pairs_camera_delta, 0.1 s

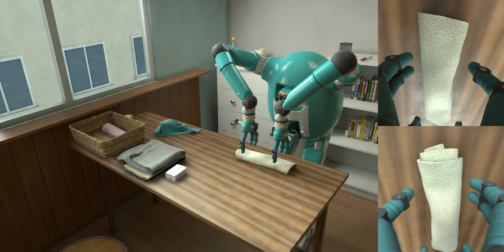R 297 102 1535, 5 92 39, 63 -33 71, 83, tips 0 -51 145, 12 50 147, -12 50 147. L 425 136 1439, 6 91 40, -63 35 -70, 84, tips 0 51 146, 12 -50 146, -12 -50 146. Base. Camera 1557, -6 -91 -40

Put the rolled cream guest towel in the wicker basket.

R: position x=+14 y=-3 z=+6 rotation rx=+0.0 ry=+0.0 rz=-0.1 grip=+1 thumb thumb_x=+0 thumb_y=-1 thumb_z=+0 index index_x=+0 index_y=+0 index_z=+0 middle middle_x=+0 middle_y=+0 middle_z=+0 | L: position x=+3 y=-6 z=+12 grip=-1 thumb thumb_x=+0 thumb_y=+0 thumb_z=+0 index index_x=+0 index_y=+0 index_z=+0 middle middle_x=+0 middle_y=+0 middle_z=+0 | base forward=+0 left=+0 turn_left=+0.0
